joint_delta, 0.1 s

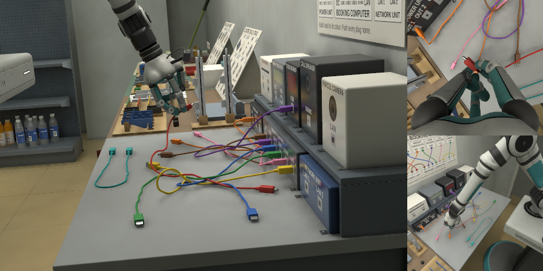R joints -42 34 115 -52 20 -90, 512 322 112, 41 0 -91, -91 -2 -41, 29, tips 0 28 100, 12 -4 148, 12 16 147, -12 16 146, -13 -3 149. Torso joints 710. Base. Camera 515 -1166 379, 3 97 -23, 100 -5 -7

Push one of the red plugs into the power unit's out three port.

R502503494505500493501t500500501i488501494m500501500r499500501l512501494 B500500500
